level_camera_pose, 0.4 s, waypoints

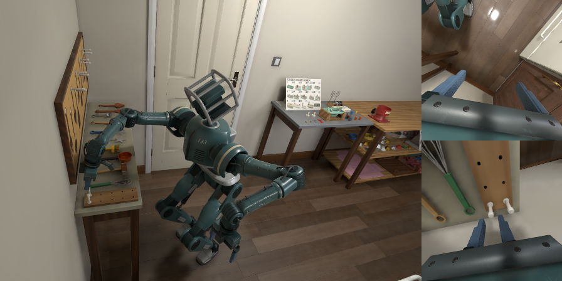R -431 877 852, -24 97 -7, 31 0 -95, 28. L 186 904 616, 0 100 0, 65 0 -76, 110. Base. Camera 961, 8 54 84, 99 -15 0
R392719463476597493531500405028 L547726404500600500565500424110 B500500500

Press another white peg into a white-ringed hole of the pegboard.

R392730463476597493531500405028
